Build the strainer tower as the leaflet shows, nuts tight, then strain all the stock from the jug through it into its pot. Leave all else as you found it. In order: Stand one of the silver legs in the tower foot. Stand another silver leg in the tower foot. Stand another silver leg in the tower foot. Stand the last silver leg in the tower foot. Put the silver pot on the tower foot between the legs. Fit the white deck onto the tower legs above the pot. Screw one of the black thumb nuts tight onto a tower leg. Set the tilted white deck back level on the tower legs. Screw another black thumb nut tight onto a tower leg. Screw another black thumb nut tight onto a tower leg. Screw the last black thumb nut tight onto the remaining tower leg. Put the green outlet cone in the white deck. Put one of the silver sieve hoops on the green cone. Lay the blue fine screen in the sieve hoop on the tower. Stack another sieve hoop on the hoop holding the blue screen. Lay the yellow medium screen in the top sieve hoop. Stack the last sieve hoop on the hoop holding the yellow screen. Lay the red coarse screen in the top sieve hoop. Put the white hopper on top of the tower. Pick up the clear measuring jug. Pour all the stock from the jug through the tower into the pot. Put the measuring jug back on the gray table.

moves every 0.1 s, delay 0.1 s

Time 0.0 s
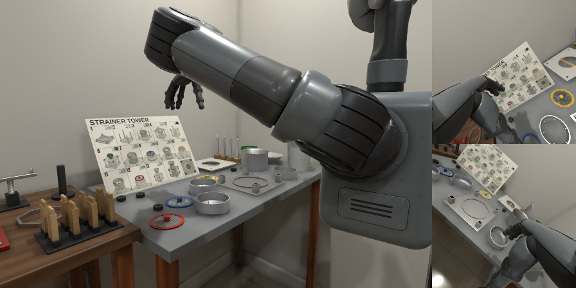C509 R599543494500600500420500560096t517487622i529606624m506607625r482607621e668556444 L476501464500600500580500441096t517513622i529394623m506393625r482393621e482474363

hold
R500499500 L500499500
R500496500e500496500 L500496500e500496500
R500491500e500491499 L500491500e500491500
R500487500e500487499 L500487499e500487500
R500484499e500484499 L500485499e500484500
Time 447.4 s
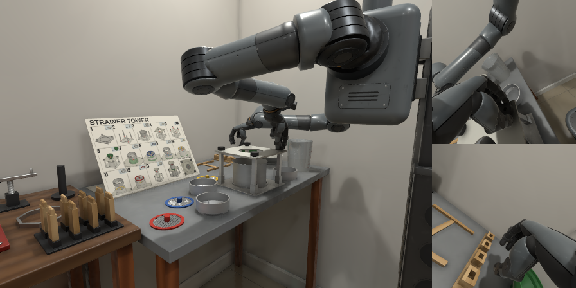C509 R526551590482597518431475568038t516520623i526574625m506574625r487540566e631516522 L563538491499600500439499421022t517473623i525433625m506436624r487459561e490479403

L499501499499550498500t501487496i499510497m500505498
L500501499499550498500t501488497r500499498
L500501499499550498500t501489497m500504498r500499498
L500500499499549499500t501487497m500505499r500499499
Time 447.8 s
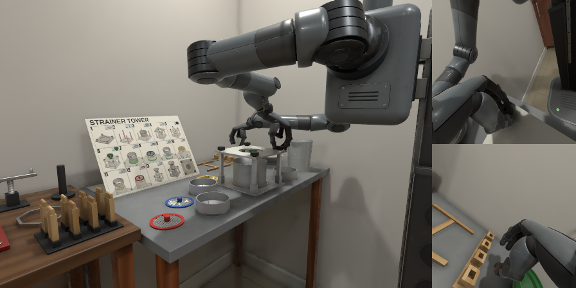C509 R526551590482597518431475568038t516520623i526574625m506574625r487540566e631516522 L562538491499600501401500483022t516473623i525433625m506436624r487458558e494476413

L500500499499550499500t501485496i499511497m500506498
L499500500499550499500m500507498
L499500500500548499500t502485496
L499500500500542500500
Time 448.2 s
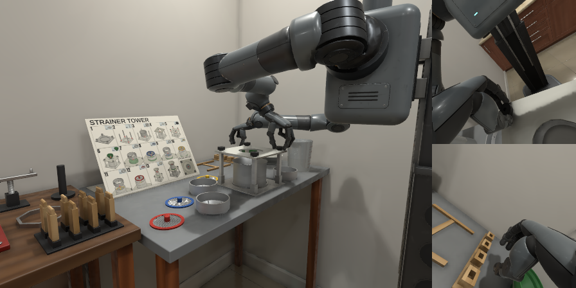C509 R526551590482597517431475568038t516520623i526574625m506574625r487540566e631516522 L562539491501600501416500554022t516473623i525434625m506435624r486457557e505479428

L499500500500534500500t502486496m500506497
L499500500500518500500
L499500499
hold
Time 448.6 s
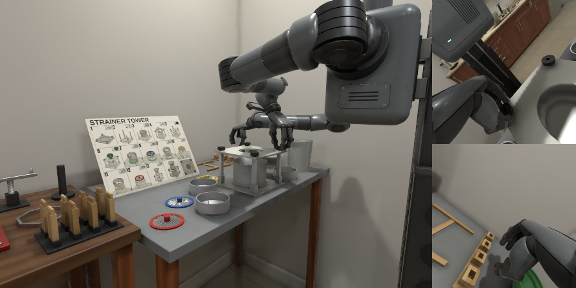C509 R526551590482597517431475568038t516520623i526574625m506574625r487540566e631516522 L563539491502600501451500587022t516473623i525434625m506436624r486457557e513479437

Lt502483495i499511497
L499499500500500501500t502489497i499507498m500504498e501493503
L499499500499501501500t500497500i500502500m500501500e501491502
L499499499499501501500t500501500i500499500m500499500e502490504
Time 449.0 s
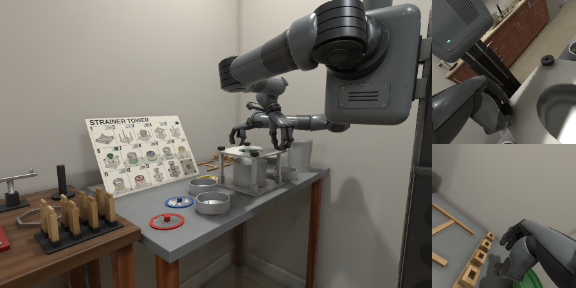C509 R526551590482597517431475568038t516520623i526574625m506574625r487540566e631516522 L562539491501600501451500587022t516473623i525434625m506435624r486457557e513478437

L499498499499501501500t500502500i500499500m500499500e501491502
L499498500500496501500t500502500i500498500m500498500e499492501
L500499500500482501500t500502500i500497500m500498500e490497492
L500500499500468501500t501504500i500495500m500495500r500501502
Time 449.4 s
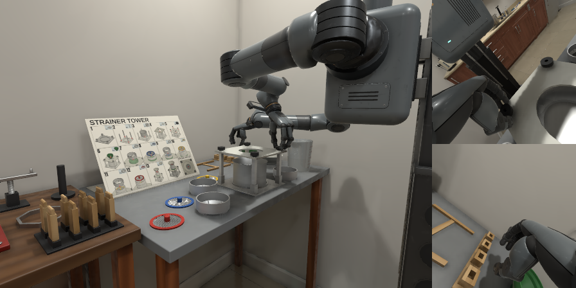C509 R526551590482597517431475568038t516520623i526574625m506574625r487540566e631516522 L562538491499600500450500587027t516475623i525432625m506433624r486457557e514474438

L500500499501458500500m500495500r500501505
L500500499501453500500r500501505
L500500499501452500500r500501506
L500500499500451500500r500501505
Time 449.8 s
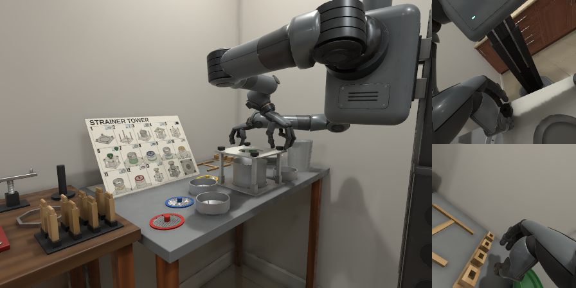C509 R526551590482597517431475568038t516520623i526574625m506574625r487540566e631516522 L562538491499600500411499545035t517479623i526427625m506428624r487459561e503476428

L500500499500451501500r500501504
L500500500501452501500
L500500500501454501500r500500501
L500500499501457501500r500500501e489490476
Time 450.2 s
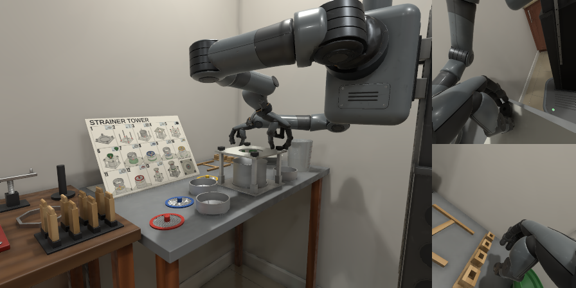C509 R526551590482597517431475568038t516520623i526574625m506574625r487540566e631516522 L562538491499600499404499473036t517479623i526427625m506427624r487460566e493473413

L501500499501458501500e493515477
L502500500502458501500e497534479
L501499500502455501500
L500499500502453501500
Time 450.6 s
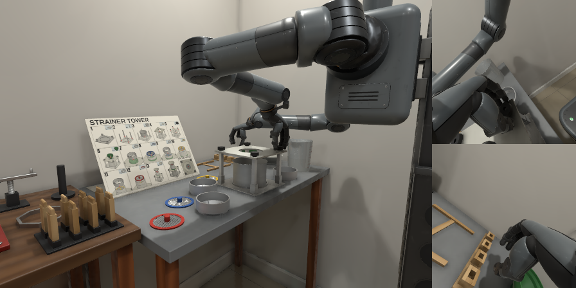C509 R526551590482597517431475568038t516520623i526574625m506574625r487540566e631516522 L562537491500600498439499421036t517479623i526427625m506427624r487460567e490477403

L501499501501452502500
L501499501501451502500
L501498501501454503500
L500498500501459503500e520518527
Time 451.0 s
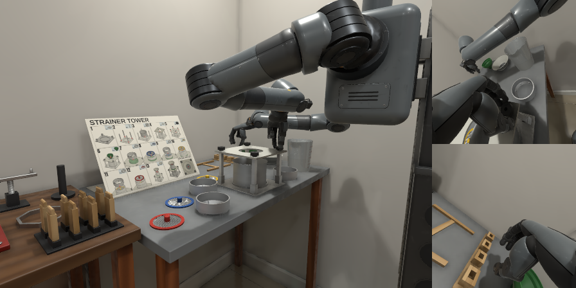C509 R526551590482597517431475568038t516520623i526574625m506574625r487540566e631516522 L562537491502600499506499400036t517479623i526427625m506427624r487460567e495492405

L500498500501472502500e513506522
L500499500501488501500
L500500500500497501500
hold
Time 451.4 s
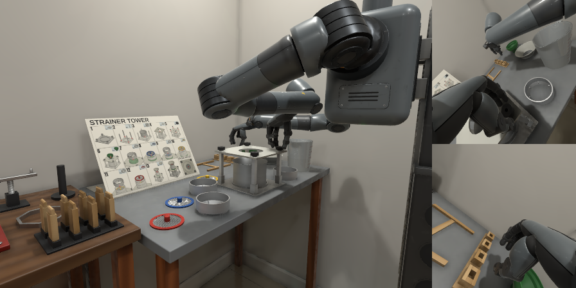C509 R526551590482597517431475568038t516520623i526574625m506574625r487540566e631516522 L562536491501600501547500412036t517479623i526427625m506427624r487460567e500496413

L500500499i500502499
L500501499t500496500i499507499m500505500
L501503500499501501500i499506500
L501503500499502501500t500496500
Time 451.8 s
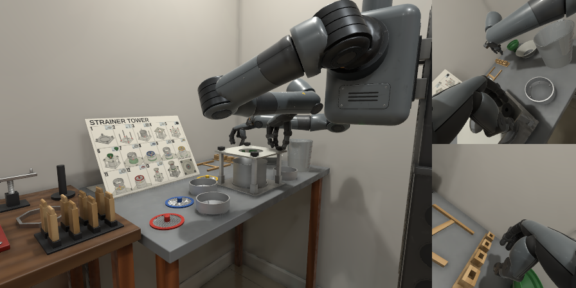C509 R526551590482597517431475568038t516520623i526574625m506574625r487540566e631516522 L562537491501600500547500412033t517478623i526429624m506428624r487460567e500496413

L501501500499503501500t500496500i500499500m500505500
L500501499500512500500
L500501499500527499500t500501500i500501499m500500501
L499501499499539498500t501495499i500506499m500502499r500500499
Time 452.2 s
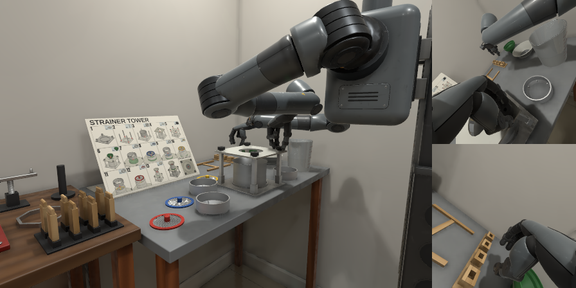C509 R526551590482597517431475568038t516520623i526574625m506574625r487540566e631516522 L563537491499600500539500408025t517474623i526431625m506434625r487460567e499495412

L499501500499546498500t501488497i499509499m500505498r500500497
L500501500499549498500t501483496i499511498m500507497
L500501499499550498500r500500497
L500501499499550498500t502483496i499512497m500507498r500500497
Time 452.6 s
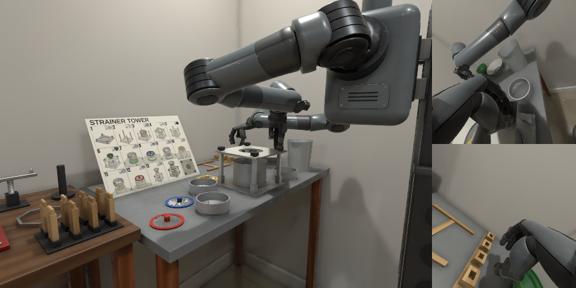C509 R526551590482597517431475568038t516520623i526574625m506574625r487540566e631516522 L562538491499600499474499403022t517472623i525433625m506436624r487460564e492486403

L500501500499549498500r500500497
L500501500499550498500r500500497
L500500499499550499500t502485496m500506498r500500497
L501500498499551498500t502487496i499510497m500504498
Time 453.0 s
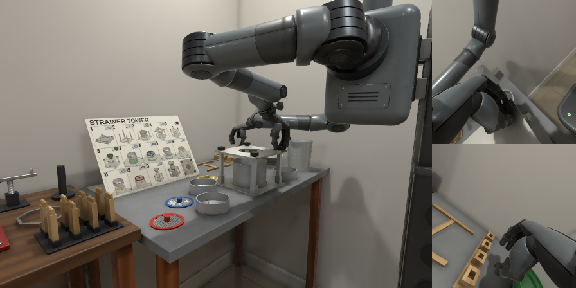C509 R526551590482597518431475568038t516520623i526574625m506574625r487540566e631516522 L562538491499600501416499446021t517472623i525433625m506436624r487460561e491472408

L501500498499551498500t501489497i499510498r500499498
L500500499499551499500t502490497r500499498
L500500499500551499500t502489497
L499499499500549499500t502488497i499511497r500499499
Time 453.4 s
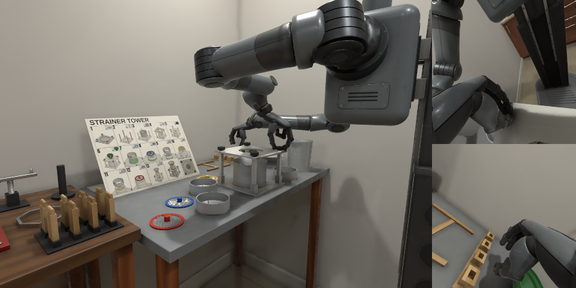C509 R526551590482597517431475568038t516520623i526574625m506574625r487540566e631516522 L562539491500600501402500519022t516472623i525433625m506436624r487459558e499477421

L499499499500545500500t502487497
L499500500500539500500r500499499
L498500500499523500500
L499499499500508500500
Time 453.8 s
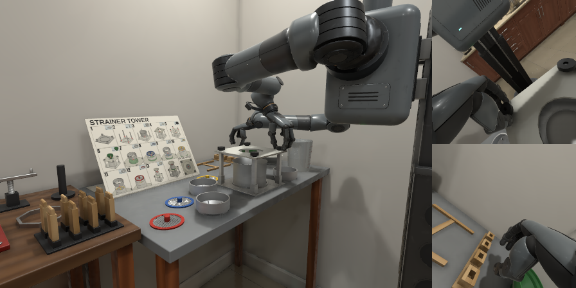C509 R526551590482597517431475568038t516520623i526574625m506574625r487540566e631516522 L563539491501600501438500579022t516472623i525433625m506436624r487458557e511479435

hold
hold
L499499499499500501500t502490498i499507498m500503499e501495502
Lt501497500i500502500m500501500
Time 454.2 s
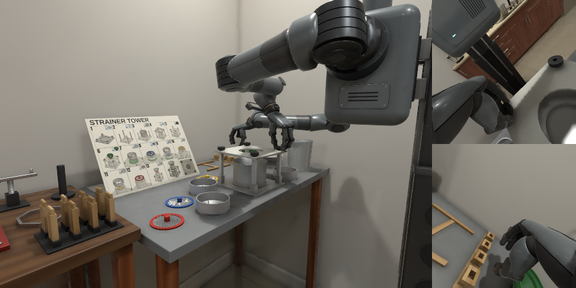C509 R526551590482597517431475568038t516520623i526574625m506574625r487540566e631516522 L563539491501600502441500581022t516473623i525433625m506436624r486458556e511478435

L499499499499501501500t500501500i500499500m500499500
L499498499499498501500t500501500i500499500m500499500
L499499498499485501500t500502500i500498500m500498500
L499499499500470501500t500502500i500498500m500498500
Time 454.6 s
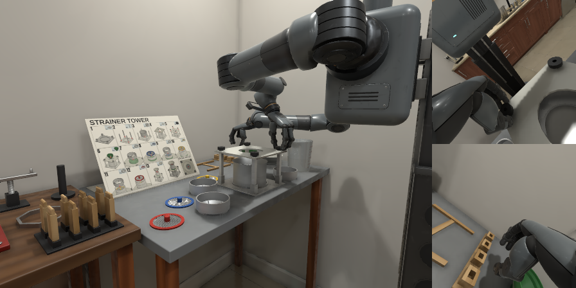C509 R526551590482597517431475568038t516520623i526574625m506574625r487540566e631516522 L563539491500600500441500581025t516475624i525432625m506434624r486458556e512477436

L499500499501459501500t501505500i501494500m500494500r500501502e474501473
L500500499501453501500i500496500m500494500r500501505
L500500499501451500500t501502500r500501505
L500500499501451500500i500500499r500501506e474494462
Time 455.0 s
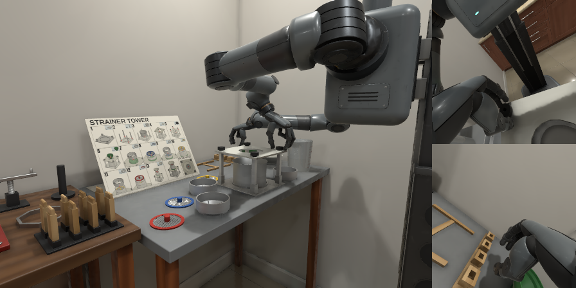C509 R526551590482597517431475568038t516520623i526574625m506574625r487540566e631516522 L562538491499600499407499537035t516479624i526427625m506429625r487459558e502478426

L500500499500450501500r500501505
L500500500501450501500r500501504
L500500500501452501500r500500503
L501499499501456500500e490507473
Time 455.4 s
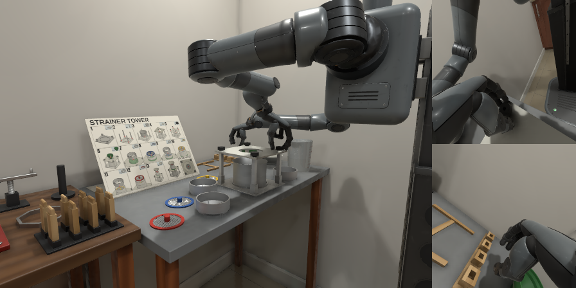C509 R526551590482597517431475568038t516520623i526574625m506574625r487540566e631516522 L562538491499600499406498465036t516479624i526427624m506427625r487460565e493473411

L501499499502457500500e495526476
L501499500502455501500
L502499500502454501500
L502499500502452501500
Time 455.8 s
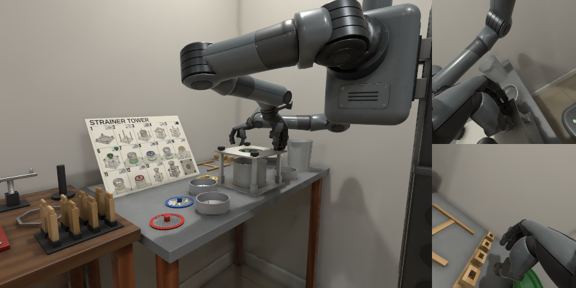C509 R526551590482597517431475568038t516520623i526574625m506574625r487540566e631516522 L562538491500600499447499415036t517479624i526427624m506427625r487460567e490480402

L501499500502451501500
L501498500502451502500
L501498500501454502500e522523528
L501498500501458502500e521513531
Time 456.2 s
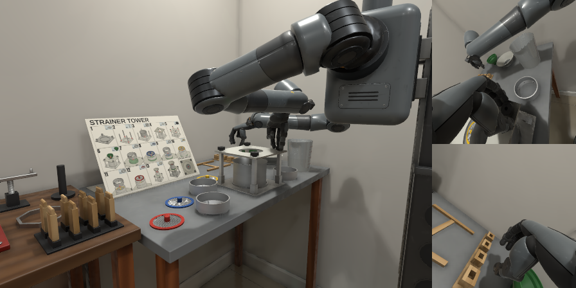C509 R526551590482597517431475568038t516520623i526574625m506574625r487540566e631516522 L562537491501600500517500401036t517479624i526427624m506427625r487460567e496495406

L501498500501470502500
L501498500501486501500
hold
hold
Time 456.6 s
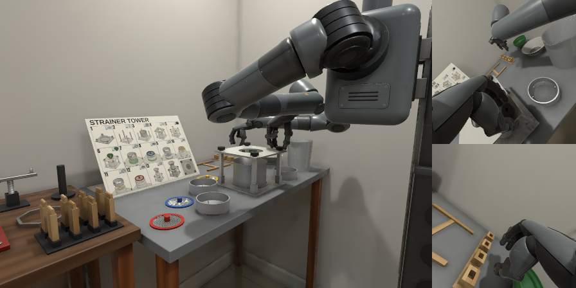C509 R526551590482597517431475568038t516520623i526574625m506574625r487540566e631516522 L562537491501600501557500418036t517479624i526427624m506427625r487460567e503499415

hold
L501501500t500495500i500504500m500505500
L502503500499501501500
L502503500t500495500i500504500m500505500
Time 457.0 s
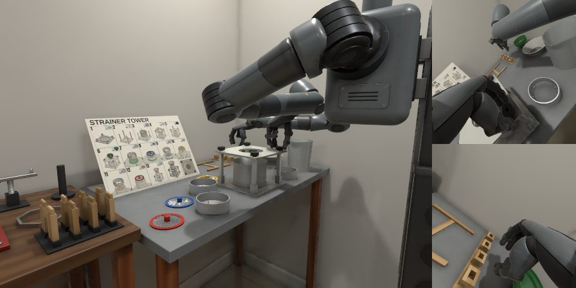C509 R526551590482597517431475568038t516520623i526574625m506574625r487540566e631516522 L562537491501600501557500418034t517478624i526428624m506428625r487460567e503499415

L501501500499502500500t500496500i500504500m500505500
L500500500499511500500t500496500i500504500
L500501500499526499500t501497499i500501500m500501499
L500502499499538498500t501490497i500503499m500503498r500500498
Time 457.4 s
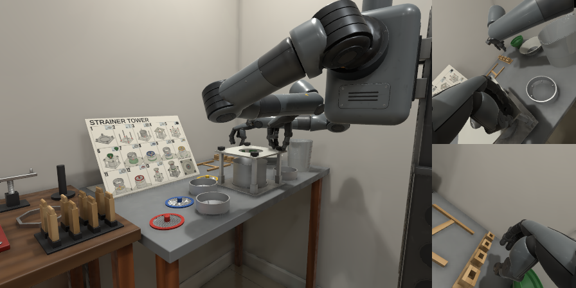C509 R526551590482597517431475568038t516520623i526574625m506574625r487540566e631516522 L563538491499600499546500411024t517474624i525432625m506434625r487460567e500497412

L499502499500545498500t501484495i500506498m500506497r500500497
L499501500500549498500t501484495i499508498m500507497
L500501500499550498500t500484496i499509498m500508498r500500497
L500501500499550498500r500500497
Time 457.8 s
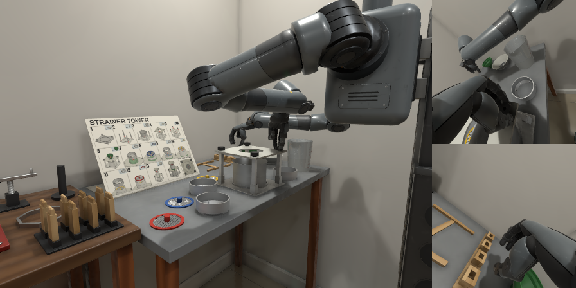C509 R526551590482597517431475568038t516520623i526574625m506574625r487540566e631516522 L563538491499600499489499401022t518471623i525432624m506434624r487460564e493489404

L499501500499550498500
L499501500499550498500r500500497
L500501500499550498500
L501501500499550498500
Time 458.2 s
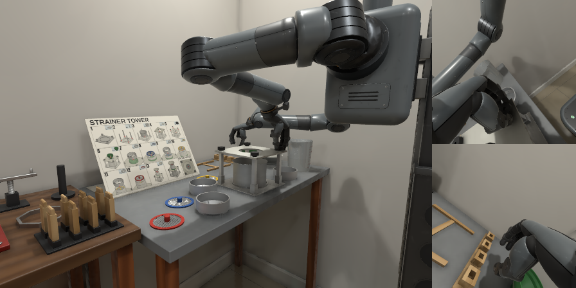C509 R526551590482597518431475568038t516520623i526574625m506574625r487540566e631516522 L562538491498600500424499435021t517471623i525433624m506434624r487459561e490474405

L501501499499551498500r500499497
L501500499498551498500
L501500499498551498500
L501500500499551498500
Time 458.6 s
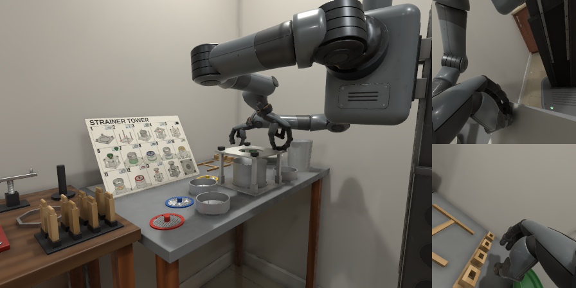C509 R526551590482597518431475568038t516520623i526574625m506574625r487540566e631516522 L562539491499600501400499504021t516471623i525433624m506434624r487459558e496476418

L500500500500500500500r500499499
L500500499
hold
hold
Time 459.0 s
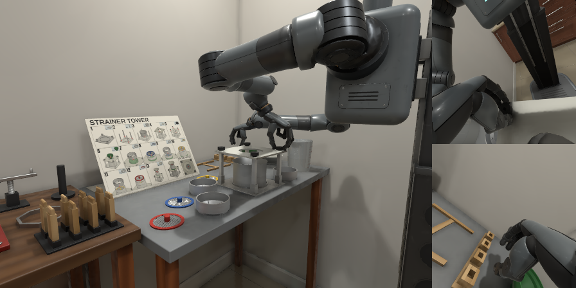C509 R526551590482597517431475568038t516520623i526574625m506574625r487540566e631516522 L562539491500600501403499523022t516471623i525433624m506435624r486458556e499479421

hold
Le499495500
hold
Lt502487496i500506498m500507497
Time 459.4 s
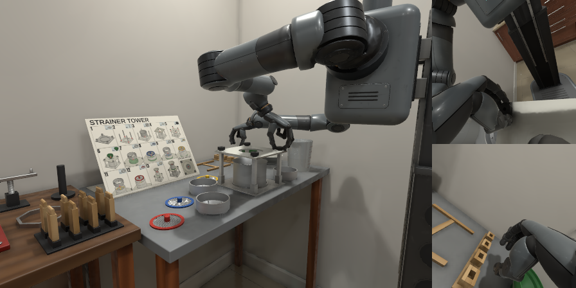C509 R526551590482597517431475568038t516520623i526574625m506574625r487540566e631516522 L562539491500600501403499523022t516471623i525433624m506434624r486458556e499478421

Lt501495499i500503499m500503499
L501499500499501500500t500501500i500499500m500499500
Lt500501500i500499500
L501499500499500500500t500501500i500498500m500498500
